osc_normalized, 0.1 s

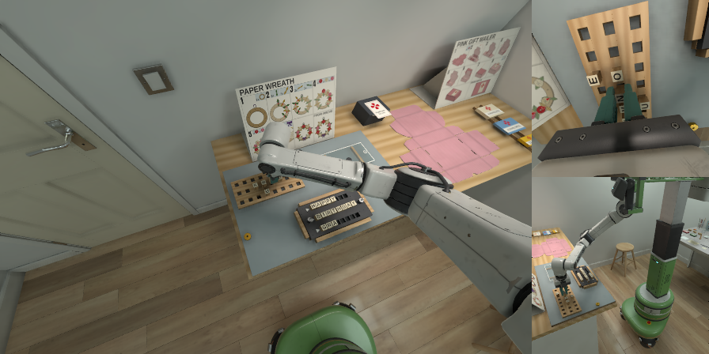R 806 32 68, 0 0 -100, -100 0 0, 17. Base. Head -20 61. Camera 504 172 671, 46 -17 -87, -34 -94 0

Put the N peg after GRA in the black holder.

[-0.042, -0.031, 0.104, 0.000, 0.000, 0.000, 0.79, 0.000, 0.000, 0.000, 0.000, 0.000]
